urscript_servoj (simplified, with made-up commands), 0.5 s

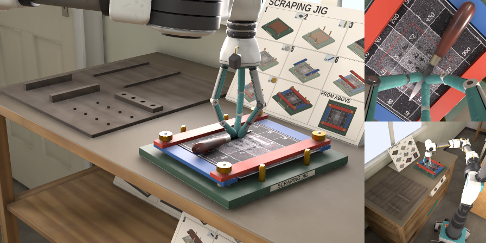R joints 77 77 -83 106 85 -85 -50, 492 -488 52, -3 0 -100, 20 98 0, 4, tips 0 -11 199, 2 5 198, -7 5 198. Torso joints 374. Base. Camera -528 -984 508, 79 49 -36, 52 -85 0
servoj([1.3384, 1.3458, -1.4462, 1.8514, 1.4908, -1.4894, -0.8686])
rq_move(250)
set_thumb([0.000, -0.011, 0.199])
set_index([0.002, 0.005, 0.198])
set_middle([-0.007, 0.005, 0.198])
set_torso([0.374])
set_base([0.000, 0.000, 0.0000])

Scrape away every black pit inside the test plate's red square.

servoj([1.2997, 1.3442, -1.4083, 1.8440, 1.4898, -1.4949, -0.8787])
rq_move(255)
set_thumb([0.000, -0.006, 0.198])
set_index([-0.003, -0.001, 0.196])
set_middle([-0.002, 0.002, 0.197])
set_base([0.000, 0.000, 0.0014])
